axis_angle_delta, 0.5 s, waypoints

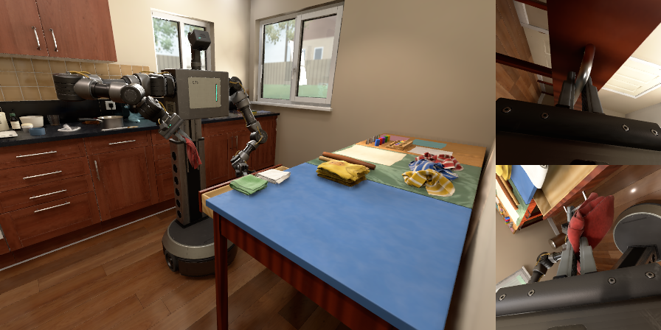R 368 -263 1019, 21 67 -71, -21 -68 -70, 7. L 451 43 757, 87 -48 -10, 10 -1 99, 12. Base. Camera 1320 -784 1266, -68 65 -33, 69 73 2

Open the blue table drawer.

right position: 0.0 0.0 0.0; rotation: -0.94 0.07 -0.32 0.2; gripper: 0.0
left position: -1.3 -0.1 0.1; rotation: 0.98 -0.06 -0.21 0.7; gripper: 0.0
